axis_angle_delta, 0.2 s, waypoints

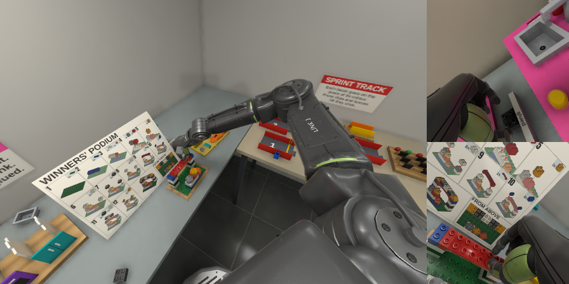R 564 -152 888, -1 -1 -100, 87 49 -1, 0, tips 15 35 123, 16 58 124, 6 43 74, -10 41 66, -21 39 59. L 340 708 838, 1 0 -100, 54 -84 1, 27, tips 15 -17 124, 16 -75 125, 6 -43 74, -10 -40 66, -21 -39 60. Base. Camera 95 -39 1439, 62 -36 -70, -50 -87 0

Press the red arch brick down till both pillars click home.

right position: -1.1 2.1 -0.2; rotation: 0.07 -0.33 0.94 1.5; gripper: 0.0; thumb: 0.0 0.6 -0.1; index: 0.0 -0.5 -0.1; middle: 0.0 0.0 0.1; ring: 0.0 0.0 0.0; little: 0.0 0.0 0.0
left position: 0.1 -0.1 0.0; gripper: 2.7; thumb: 0.1 0.1 0.1; index: 0.0 0.0 0.0; middle: 0.0 0.0 -0.1; ring: 0.0 0.0 -0.1; little: 0.0 0.0 0.0
base: 0.0 0.0 0.0
